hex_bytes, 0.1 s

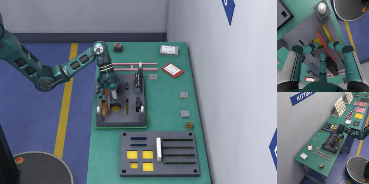R -114 1246 1195, 0 100 0, -51 0 86, 31, tips 0 -23 153, 21 12 153, -21 12 153. Base. Camera 1351, 1 71 70, 100 -1 0

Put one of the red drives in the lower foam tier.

7FE7FD7F0800800800D798007FA7EE7F67FE7E980E7F97EE800800800
